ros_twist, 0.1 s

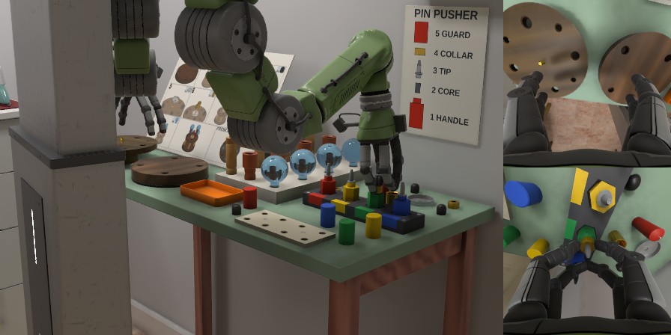R 463 -117 69, 8 -13 -99, 86 52 0, 17, tips 18 -15 146, 18 17 146, -18 5 143, -18 -6 143. L 196 494 109, 0 0 -100, 34 -94 0, 126, tips 18 74 147, 18 -74 147, -18 -74 147, -18 74 147. Base. Camera -422 -1125 448, 49 84 -25, 86 -50 0

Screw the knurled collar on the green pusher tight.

right_twist: {linear: {x: -0.006, y: -0.004, z: 0.003}, angular: {x: 0.00, y: 0.00, z: -0.34}}
right_gripper: {position: 0.002}
right_thumb: {thumb_x: 0.000, thumb_y: 0.000, thumb_z: 0.000}
right_index: {index_x: -0.010, index_y: -0.002, index_z: 0.009}
right_middle: {middle_x: 0.000, middle_y: 0.000, middle_z: 0.000}
right_ring: {ring_x: 0.000, ring_y: 0.000, ring_z: 0.000}
left_twist: {linear: {x: 0.000, y: 0.000, z: 0.000}, angular: {x: 0.00, y: 0.00, z: 0.00}}
left_gripper: {position: 0.126}
left_thumb: {thumb_x: 0.000, thumb_y: 0.000, thumb_z: 0.000}
left_index: {index_x: 0.000, index_y: 0.000, index_z: 0.000}
left_middle: {middle_x: 0.000, middle_y: 0.000, middle_z: 0.000}
left_ring: {ring_x: 0.000, ring_y: 0.000, ring_z: 0.000}
cmd_vel: {linear: {x: 0.000, y: 0.000}, angular: {z: 0.00}}
